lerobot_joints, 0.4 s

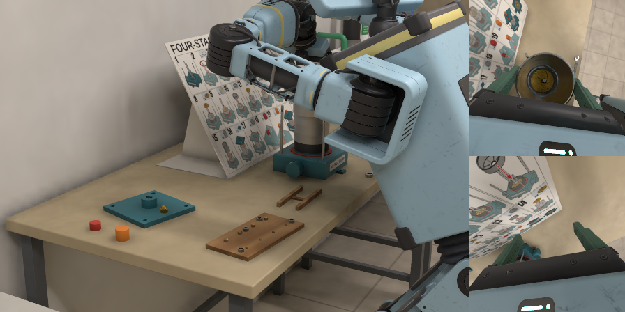R joints 139 56 -93 69 -84 108 -147, 554 -476 262, -1 0 -100, -35 -94 0, 101. L joints 132 2 -80 100 -80 65 10, 369 -180 262, 0 -54 -84, -100 0 0, 104. Torso joints 391. Base. Camera -400 1586 638, 48 -83 -30, -87 -50 0
{"right_j1.pos": 138.9, "right_j2.pos": 56.2, "right_j3.pos": -93.2, "right_j4.pos": 68.6, "right_j5.pos": -84.2, "right_j6.pos": 107.8, "right_j7.pos": -146.8, "right_grip.pos": 92, "left_j1.pos": 132.3, "left_j2.pos": 2.5, "left_j3.pos": -80.4, "left_j4.pos": 99.6, "left_j5.pos": -79.6, "left_j6.pos": 65.2, "left_j7.pos": 10.4, "left_grip.pos": 94, "t1.pos": 391.3, "forward.pos": 0.0, "left.pos": 0.0, "turn_left.pos": 0.0}

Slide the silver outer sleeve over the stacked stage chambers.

{"right_j1.pos": 138.9, "right_j2.pos": 56.2, "right_j3.pos": -93.2, "right_j4.pos": 68.7, "right_j5.pos": -84.2, "right_j6.pos": 107.8, "right_j7.pos": -146.7, "right_grip.pos": 92, "left_j1.pos": 131.6, "left_j2.pos": 2.7, "left_j3.pos": -81.0, "left_j4.pos": 100.4, "left_j5.pos": -80.5, "left_j6.pos": 64.5, "left_j7.pos": 10.8, "left_grip.pos": 85, "t1.pos": 391.5, "forward.pos": -0.1, "left.pos": 0.0, "turn_left.pos": 0.0}
